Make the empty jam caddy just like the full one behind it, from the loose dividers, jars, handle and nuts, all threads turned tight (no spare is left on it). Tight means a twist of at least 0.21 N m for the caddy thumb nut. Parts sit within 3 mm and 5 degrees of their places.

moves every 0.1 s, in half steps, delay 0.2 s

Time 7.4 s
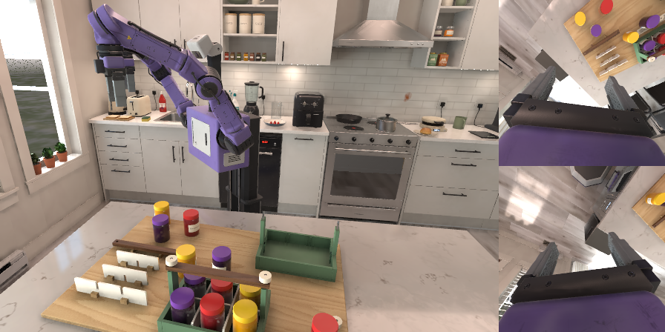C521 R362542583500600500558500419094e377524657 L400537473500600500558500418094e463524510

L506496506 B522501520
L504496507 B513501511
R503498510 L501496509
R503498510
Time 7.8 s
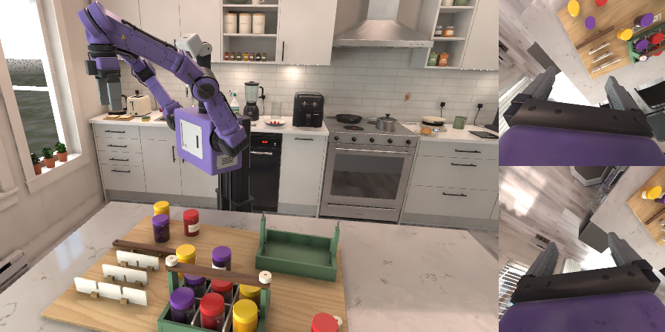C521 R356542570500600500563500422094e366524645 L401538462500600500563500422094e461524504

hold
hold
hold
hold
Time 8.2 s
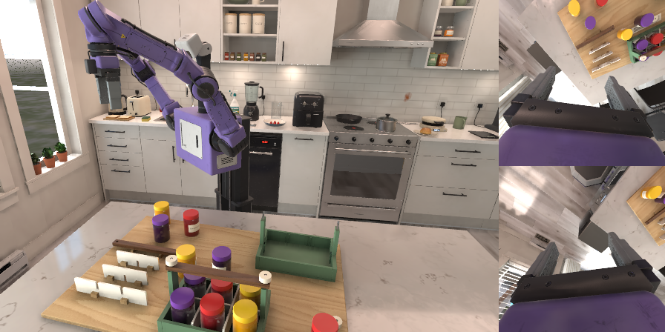C521 R357542571500600500563500422094e366525645 L401537464500600500563500422094e461524504

hold
L501500502
hold
hold
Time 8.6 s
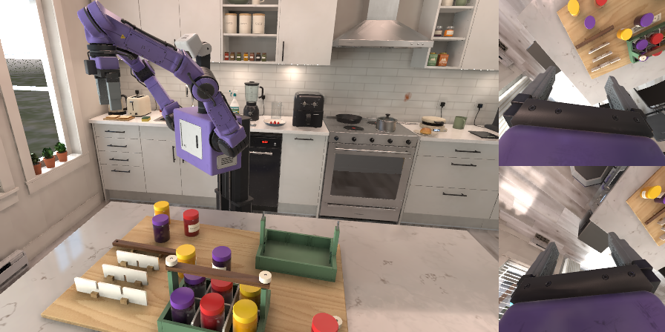C521 R356542570500600500563500423094e366525645 L401537463500600500563500423094e461524504

hold
hold
L500524484498506501460
L501550469498514504460
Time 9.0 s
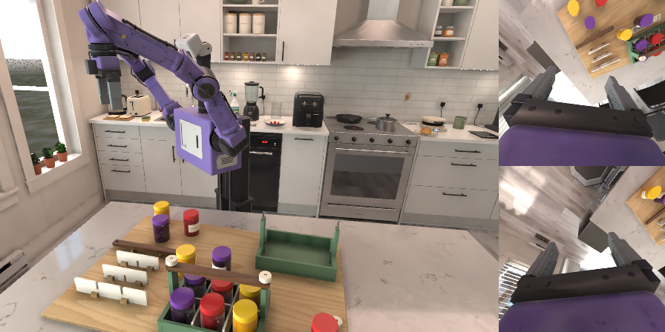C521 R357542570500600500563500423094e366525645 L401537463500600500563500423094e461524504

L501582451497524506460
L501600437495530507466
L501612430496532509500
L498614429496532509500
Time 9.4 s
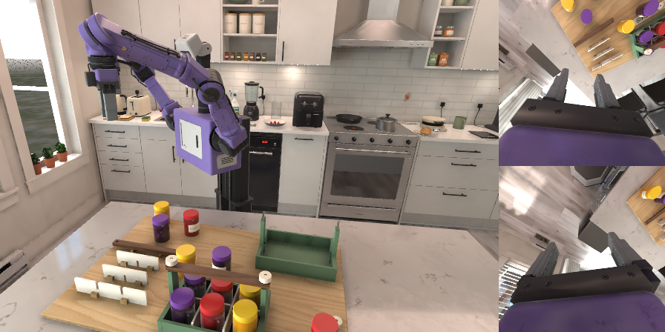C521 R357542571500600500563500423094e366525645 L401549456497600498553500415024e469527496

L498614432496532509500
L498612432496534509500
L499612431496534509500
L501614430496534509500
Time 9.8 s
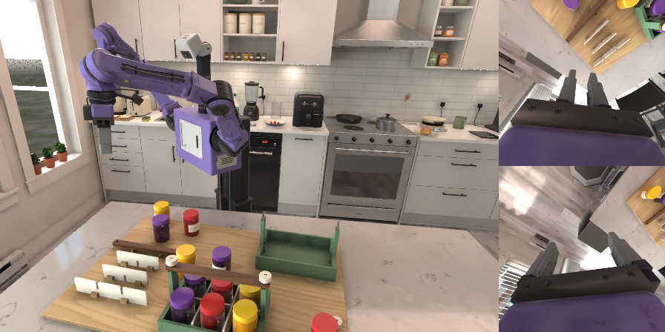C521 R357542570500600500563500423094e366525645 L401570443491600497535500406024e476535485

L501616430497532511500
L501616430497532511500
L501614430499532510500
L500614433499534510500
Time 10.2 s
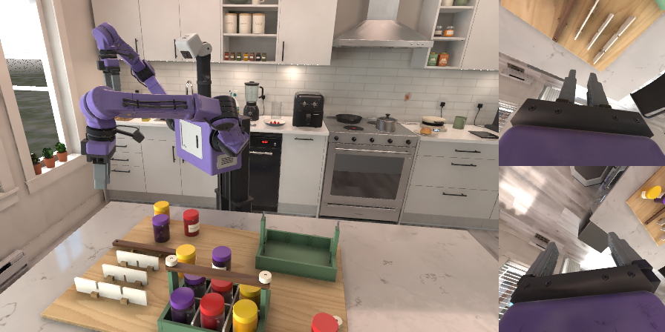C521 R357542570500600500563500423094e366525645 L401591431485599498515501401024e479546477

L500614433499534510500
L500616433499534510500
L501612430499532510500
L501608435499530510500
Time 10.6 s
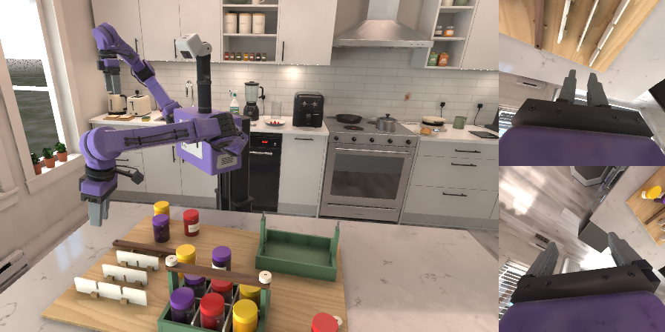C521 R357542571500600500563500423094e366525645 L401611419479598502494501400024e477557472

L501592451500522507500
L501574469499516505500
L501550486
L501532495
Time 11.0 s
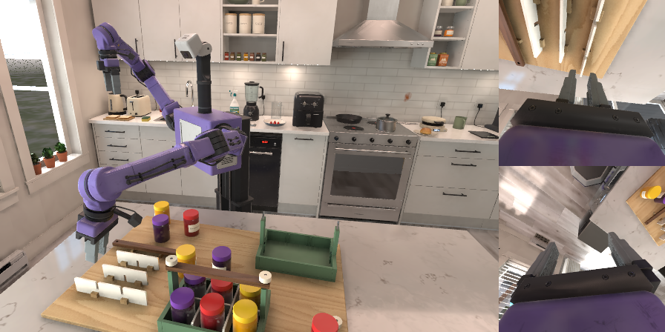C521 R357542570500600500563500423094e366525645 L401628409475597506479501402024e470569469

hold
L500506500
hold
hold
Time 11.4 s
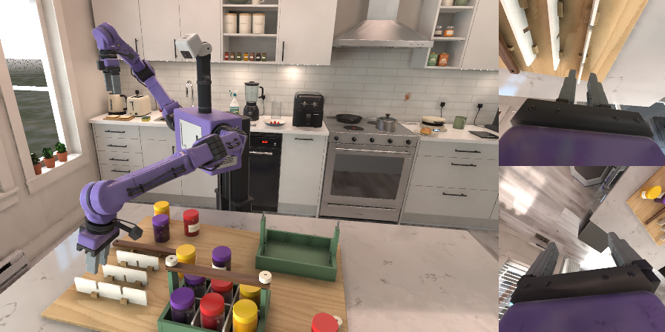C521 R357542571500600500563500423094e366525645 L401632409474596506478500403024e470571469

L500500500
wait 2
L500526500
L497552499
L497576499
L497580499
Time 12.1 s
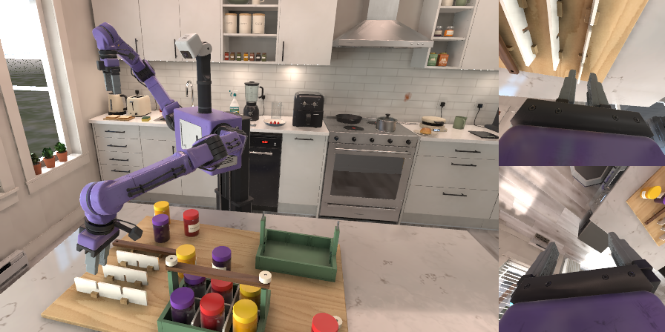C521 R357542571500600500563500423094e366525645 L401635409474597506478500403024e469573469

L499568498
L500548500500500500500
L500526500
hold
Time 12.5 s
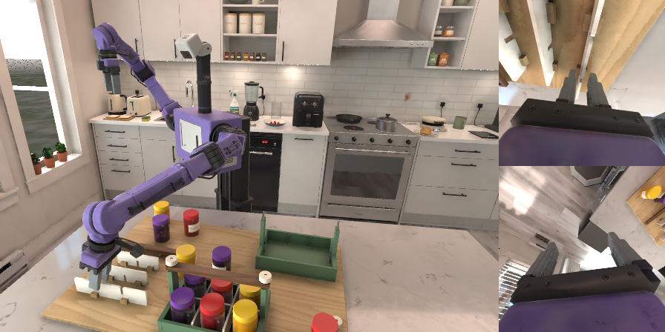C521 R357542570500600500563500423094e366525645 L401648408475597506478500403024e467579468

hold
hold
L500498500500500500476
hold
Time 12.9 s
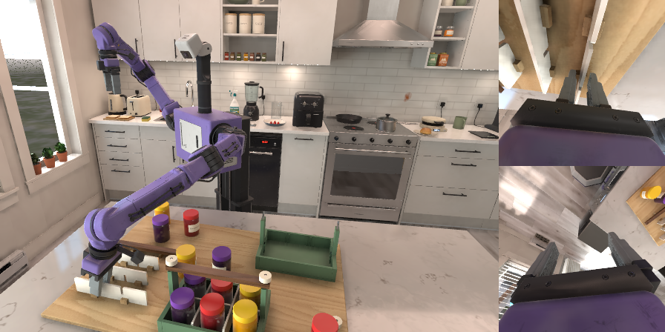C521 R357542570500600500563500423094e366525645 L401650408475597506478500403024e467579468

hold
hold
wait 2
L500478500
L503450501
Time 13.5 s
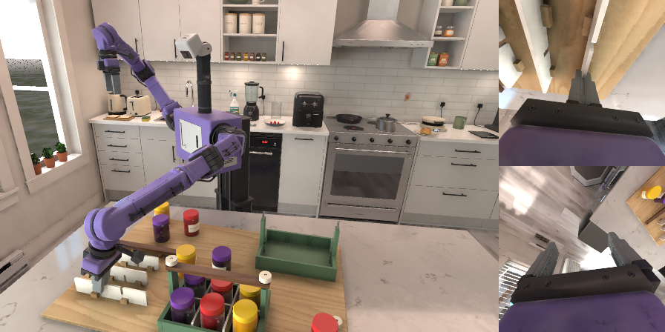C521 R357542570500600500563500423094e366525645 L401650408475597506478500403004e467579468

L512418505
L527398510
L544386516
L557384518
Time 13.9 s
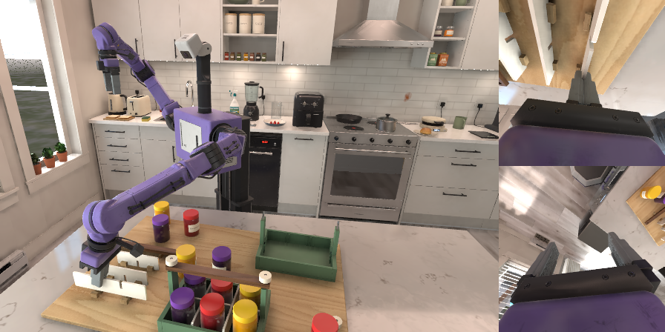C521 R356542570500600500563500423094e366525645 L402641409475597506478500403004e471573468

L565386520
L569390523
L581404527
L597424532e600472521
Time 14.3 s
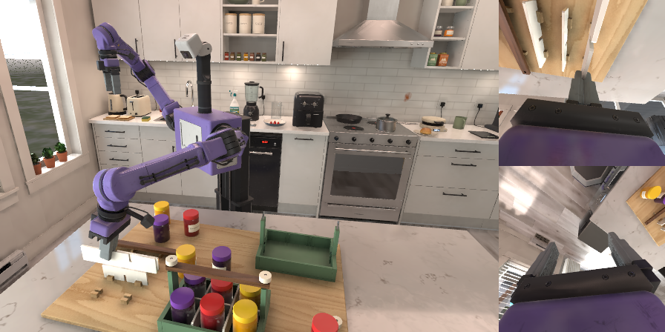C521 R357542570500600500563500423094e366525645 L411620412474596505478499403004e486562469

L613452539e617496522
L624474542
L626490542
L626498542e612594525
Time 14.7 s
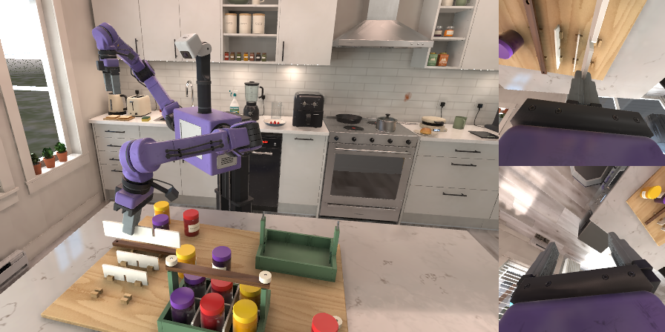C521 R356542571500600500563500423094e366524645 L429607417474596505478499402004e506561473

L623500544e593624525
Re502500499 L622498543e572636528
L622496543e554622533
L628498541e550592543
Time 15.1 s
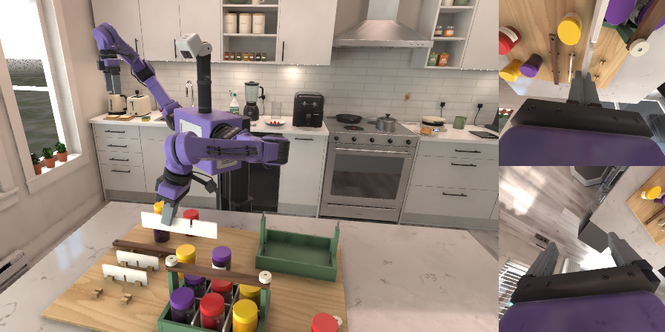C521 R357542570500600500563500423094e366525645 L451606425473596505478499403004e525581479

L629496543e553566552
L631496542e557540559
L629496543e561518566
L628496541e567496577
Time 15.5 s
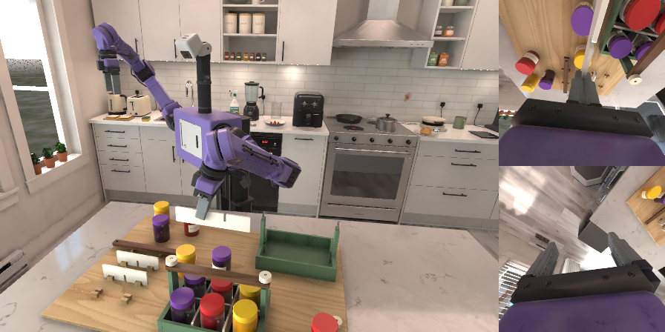C521 R357542570500600500563500423094e366525645 L473606432473596505478499403004e534596487

L628496541e570476584
L628494541e565466589
L628492541e561460597
L626492542e553452599
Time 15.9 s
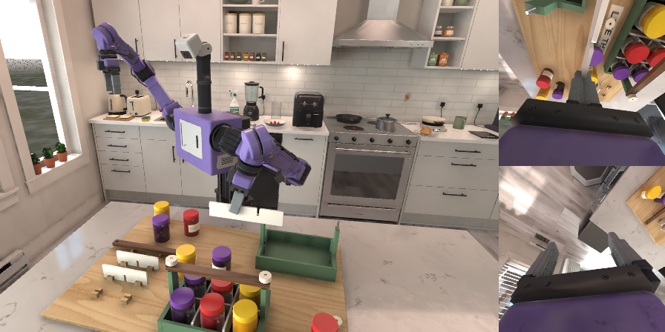C521 R357542570500600500563500423094e366525645 L496605440474596506478500403004e546595502

L626494542e543448595
L623496540e533458589
L608504535
L586516529
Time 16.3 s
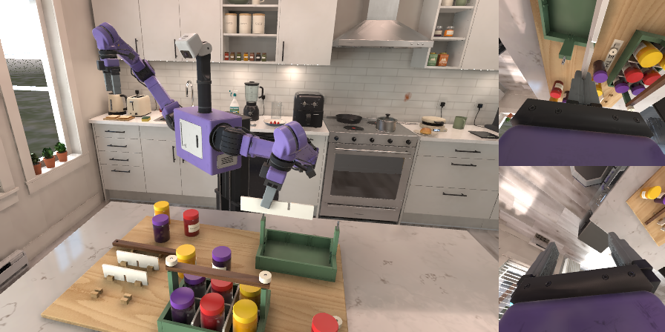C521 R357542570500600500563500423094e366524645 L518604447474596506478500403004e554587519

L554534517
L526546508
L508542502
L500532500
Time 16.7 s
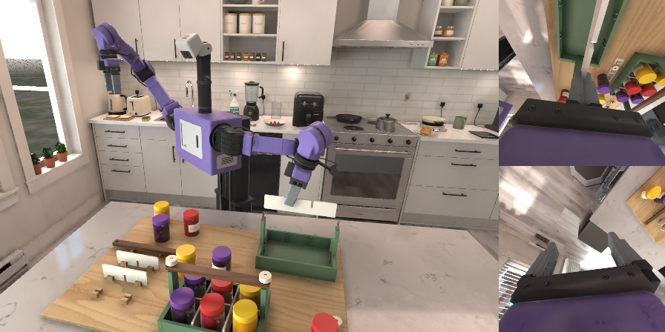C521 R357542571500600500563500423094e366524645 L532608452474596506478500403004e556587526

L498518501
hold
hold
L500498500
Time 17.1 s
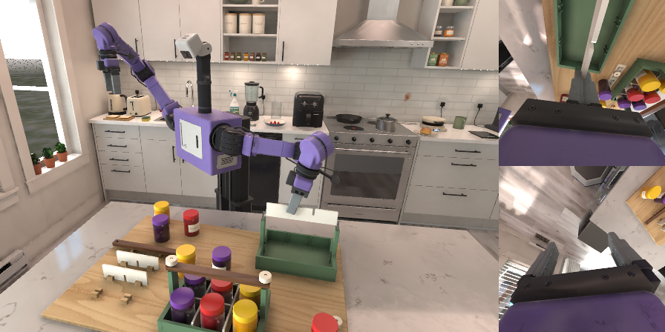C521 R357542570500600500563500423094e366524645 L532614452475597506477500403004e556590527

hold
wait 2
L500508500
L500516500
L500532500
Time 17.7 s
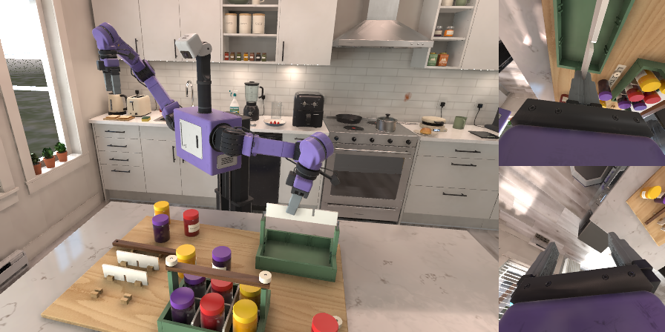C521 R357542570500600500563500423094e366524645 L533614452475597506478500403004e556590527

L500544500500498500500
L500566500
L503584501
L503586498
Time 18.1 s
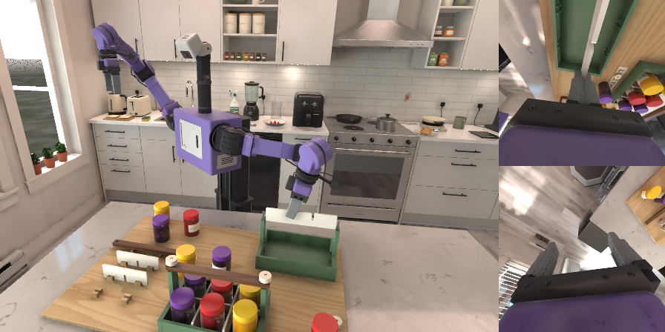C521 R356542571500600500563500423094e366524645 L532619452476597505478500402005e555594528

L503572498
L502552499
L501534502
L501518502
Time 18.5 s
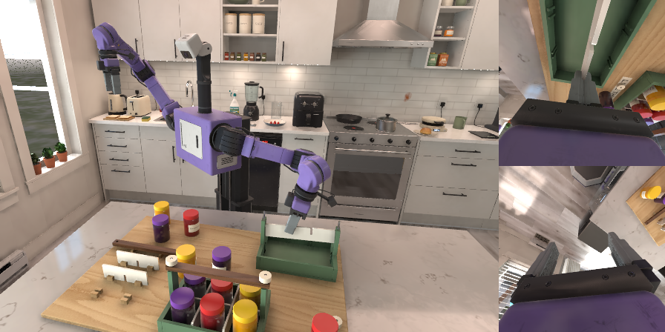C521 R357542570500600500563500423094e366524645 L533633452474596506478500402004e554601530

hold
hold
hold
hold
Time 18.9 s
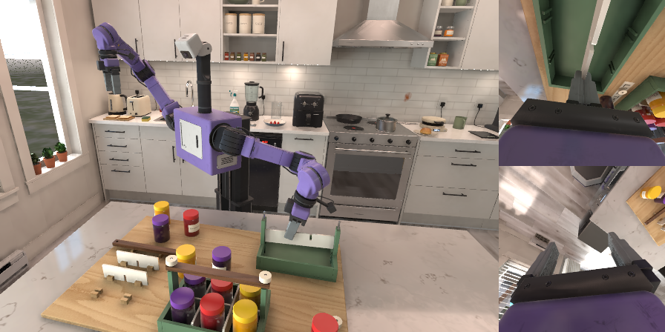C521 R356542571500600500563500423094e366524645 L533636452474596506478500402004e554602530

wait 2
L502506499500500500500
L503512498
L503520498
L503524498498500501500
L504524500
L503522501
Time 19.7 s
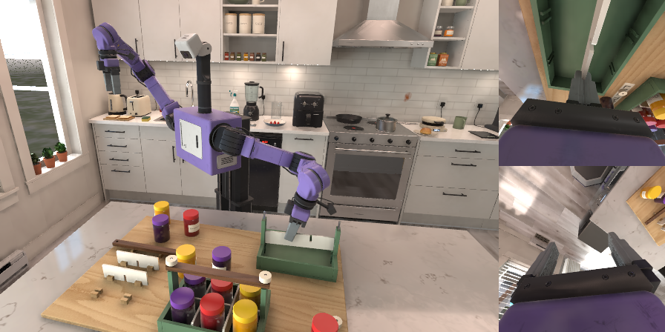C521 R356542571500600500563500423094e366525645 L533639452474596506478500402004e554604531

hold
L500506500
hold
hold
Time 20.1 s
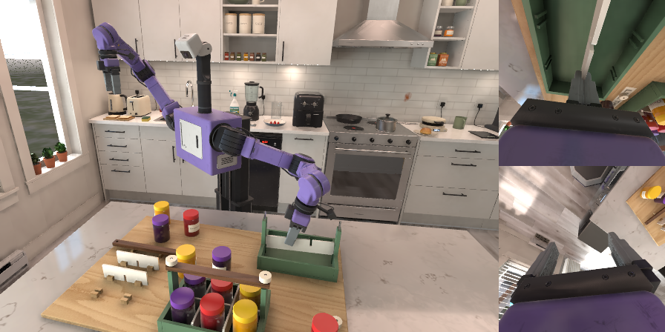C521 R357542570500600500563500423094e366524645 L533642452473596505478499402004e553605531

hold
L500516500
L500530500
L500536500
L500528500
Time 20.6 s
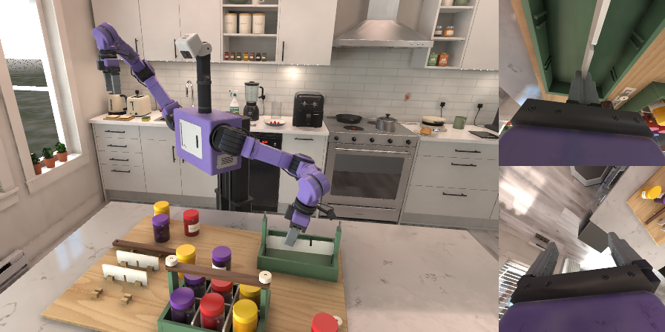C521 R357542571500600500563500423094e366524645 L533643452474596505478499402004e553607532

L500516500
hold
L500506500501500497500
hold
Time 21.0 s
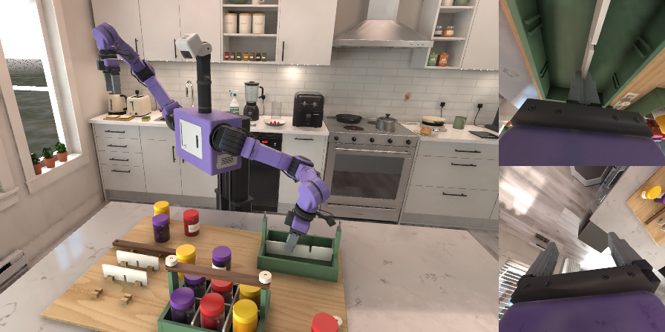C521 R357542571500600500563500423094e366524645 L533647452472596505478499402004e552608532

hold
hold
hold
L500504500501500497514
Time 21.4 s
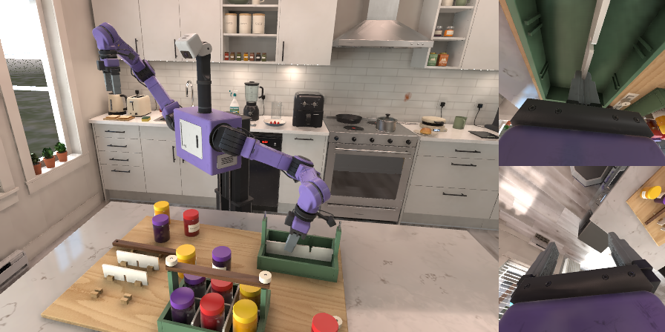C521 R357542571500600500563500423094e366525645 L533648452472596506478499402004e552608532

hold
hold
L500500500499500498500
L500486500
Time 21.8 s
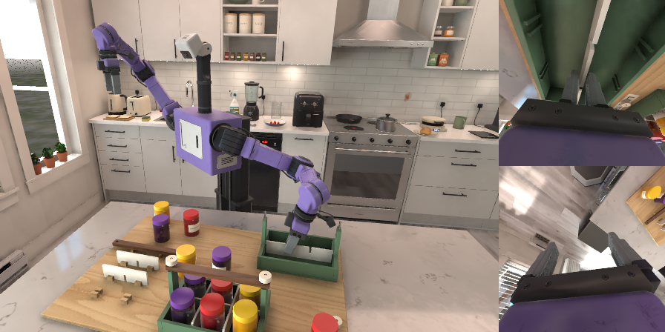C521 R357542570500600500563500423094e366525645 L533648452473596506478500402018e552608532

L500464500
L493432500
L481406499499500498500
L466390497
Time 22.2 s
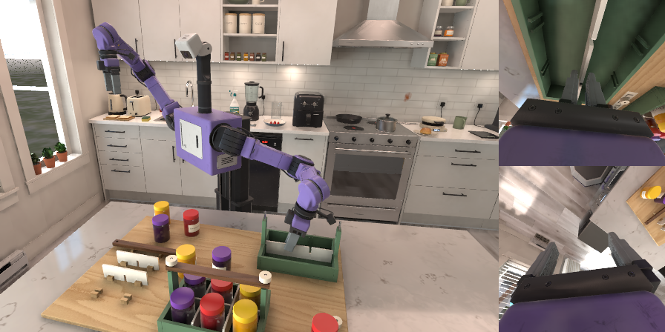C521 R357542570500600500563500423094e366524645 L533643452473596505479500402018e553606531

L449386495500500496500
L438388492500500496506
L429394490500500496500
L420412489500500496500
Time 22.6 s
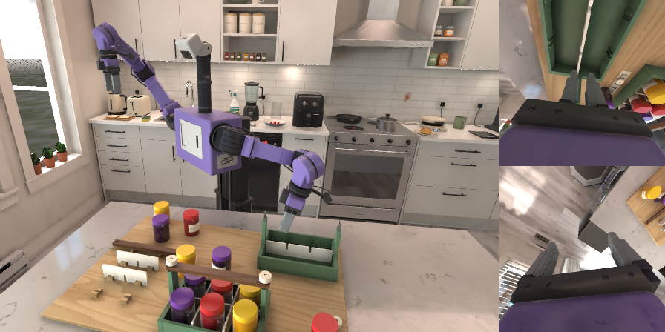C521 R357542571500600500563500423094e366524645 L525623451476597505479499402025e555598526

L405442488500500496500
L388474486499502494500
L378502485499500494500
L373520484499500491500
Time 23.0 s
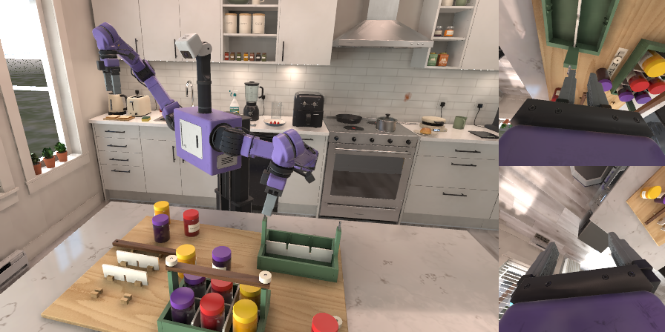C521 R357542571500600500563500423094e366524645 L509611449479598504479499402024e552593515

L373530484498500492500
L373532484498500492500
L373534484498500492500e455492427
L373534484498500492500
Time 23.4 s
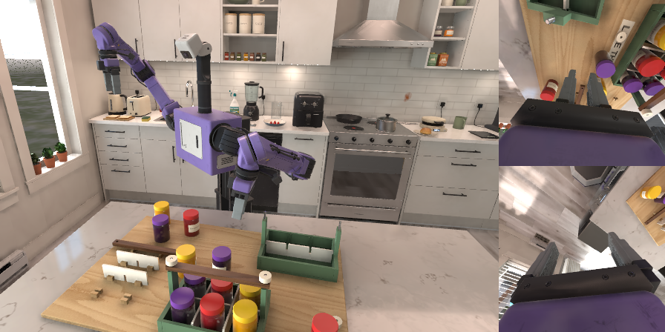C521 R357542570500600500563500423094e366524645 L487615446485599503478500402024e546595502

L374534485498500492500
L373534484498500492500
L374534483496500493500
L374534483497500495500
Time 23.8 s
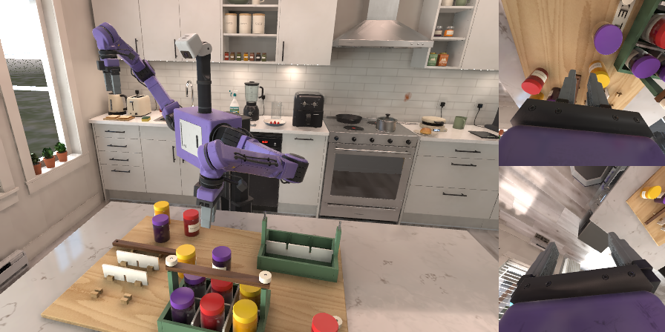C521 R357542570500600500563500423094e366524645 L464621443491600503478501402024e535590487

L375534484497500495500
L375532484497500495500
L375532484496500493500
L388530486497500495500
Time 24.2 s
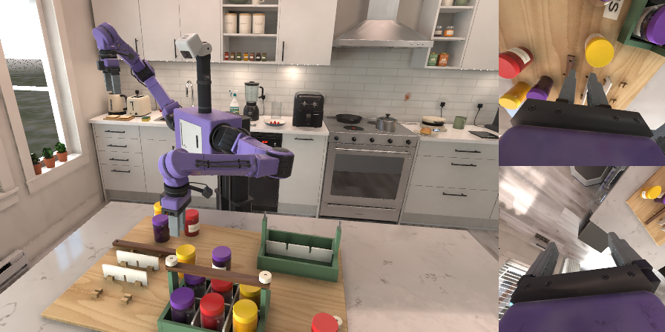C521 R357542570500600500563500423094e366524645 L442627440496600501478500402024e519580475

L410524488498500497500e411480470
L437518490499500498500
L459512494
L476506495
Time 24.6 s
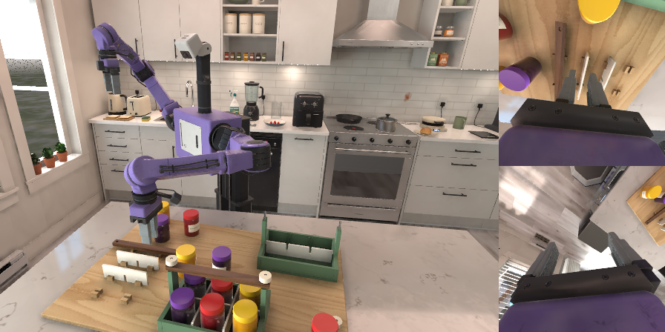C521 R356542570500600500563500423094e366525645 L425632438500600501478501402024e503574469

hold
hold
hold
hold
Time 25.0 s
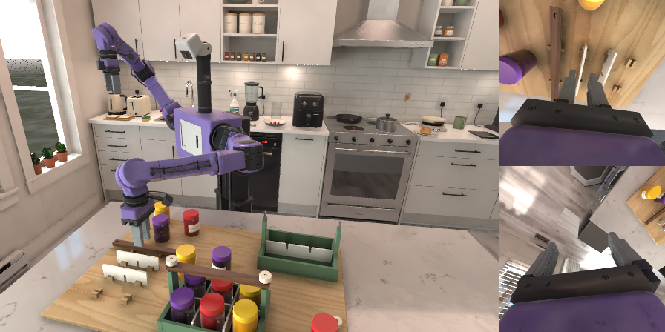C521 R357542570500600500563500423094e366525645 L422633437500600500478500402024e499574468

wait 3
L500526500
L500552500
L502576499
L502580499
L502568499
